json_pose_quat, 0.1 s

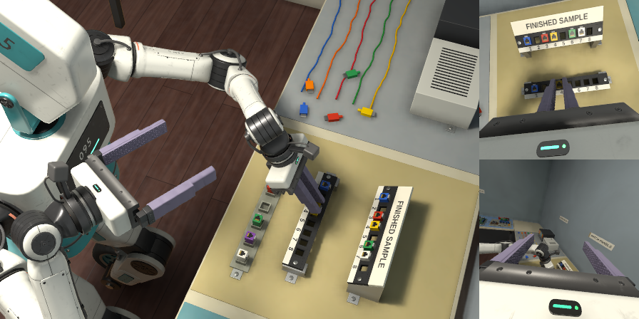R 391 -59 473, 57 82 -7, 82 -55 14, 128. L 593 140 76, 48 -3 -88, -7 -100 0, 17. Camera 674 -593 1329, -18 53 -83, 95 30 -2
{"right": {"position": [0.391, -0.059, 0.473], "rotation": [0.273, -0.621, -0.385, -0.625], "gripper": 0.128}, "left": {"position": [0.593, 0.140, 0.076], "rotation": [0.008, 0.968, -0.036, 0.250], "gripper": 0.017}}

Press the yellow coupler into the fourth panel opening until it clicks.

{"right": {"rotation": [0.272, -0.622, -0.385, -0.626]}, "left": {"position": [0.593, 0.139, 0.066], "rotation": [0.008, 0.968, -0.038, 0.249], "gripper": 0.000}}
